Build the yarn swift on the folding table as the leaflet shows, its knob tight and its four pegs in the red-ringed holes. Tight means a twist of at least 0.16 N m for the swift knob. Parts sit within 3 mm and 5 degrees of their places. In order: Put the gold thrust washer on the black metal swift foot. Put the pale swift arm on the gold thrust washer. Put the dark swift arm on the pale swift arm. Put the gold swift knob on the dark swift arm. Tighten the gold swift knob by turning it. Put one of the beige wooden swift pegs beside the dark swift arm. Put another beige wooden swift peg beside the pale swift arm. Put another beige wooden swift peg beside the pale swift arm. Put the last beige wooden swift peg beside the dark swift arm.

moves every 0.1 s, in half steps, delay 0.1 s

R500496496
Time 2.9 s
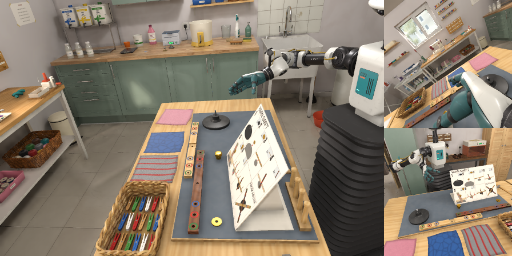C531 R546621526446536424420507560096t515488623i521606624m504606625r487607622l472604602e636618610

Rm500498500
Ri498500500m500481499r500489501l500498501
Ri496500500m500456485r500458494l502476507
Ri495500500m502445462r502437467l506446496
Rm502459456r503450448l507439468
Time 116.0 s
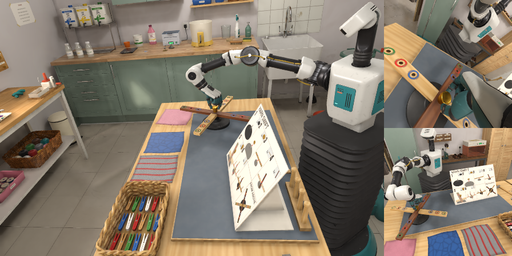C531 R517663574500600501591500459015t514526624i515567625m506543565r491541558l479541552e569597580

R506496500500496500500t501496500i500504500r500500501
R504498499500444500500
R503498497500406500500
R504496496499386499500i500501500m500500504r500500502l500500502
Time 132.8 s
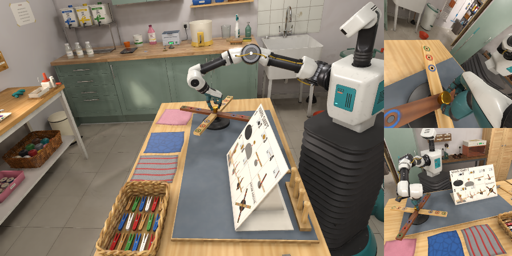C531 R518663574502600501598498517014t513526624i515567625m507543566r490541559l479540554e566594572

R506496503500612500500
R506496503501590499500m500501498r500501499l500501499
R506496503500560500500
R506496500500530500500
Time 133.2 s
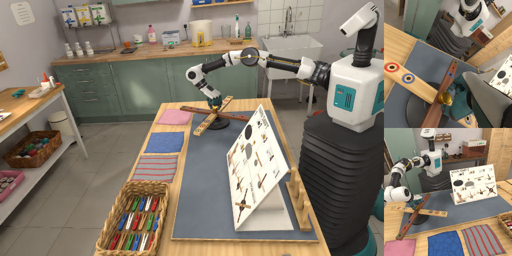C531 R517663574502600500585498447014t512526624i515567625m507544564r490542557l478541552e569599581

R506496500
Rt508519495m500501500r499501499l500501499
hold
R506496500500502500500t509521494i503479494
R506496500500512500500t509523493i504478493
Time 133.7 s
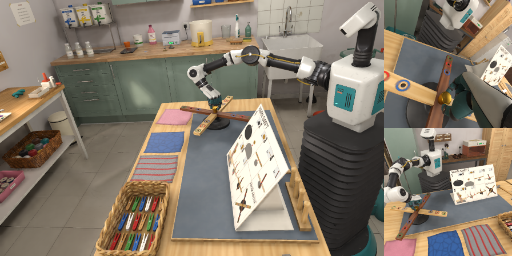C531 R517663574502600500577498437015t511526624i515567625m507545563r490543556l478542551e570598584

R506496500500520500500
R504498501500526500500i503477492
R507498501500526500500
R507496501500518500500t511523493
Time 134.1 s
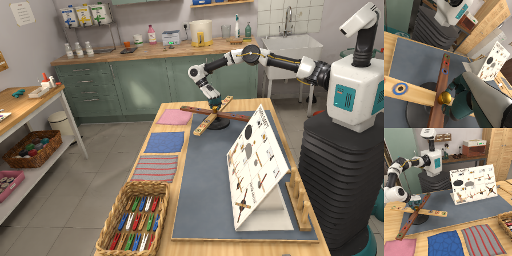C531 R517663574503600500570498429015t511526624i516567625m507545563r490543556l478542551e572598586

hold
hold
R506496500500508500500
R506498500500514500500
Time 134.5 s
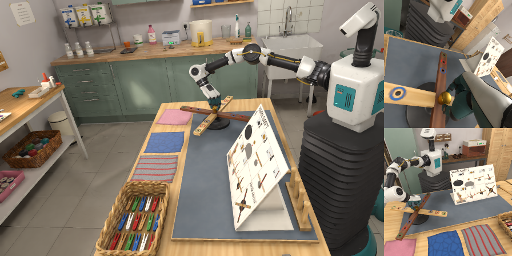C531 R517663574503600499565498424015t510526624i515567625m507545563r490543556l478542551e573597588

R506498500500518500500t512524493i503478493
R507496501500518500500
hold
Rt513524492i503479493
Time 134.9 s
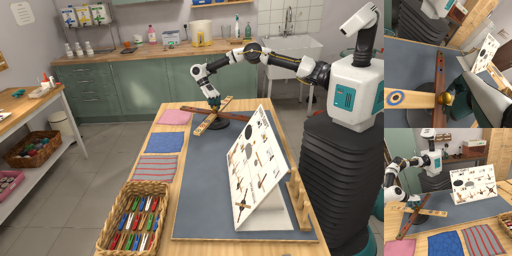C531 R517663574502600499558498418014t510526624i515566625m507545563r490543556l478542551e575597591

hold
hold
R506496500500500500500
Rt514524493
hold
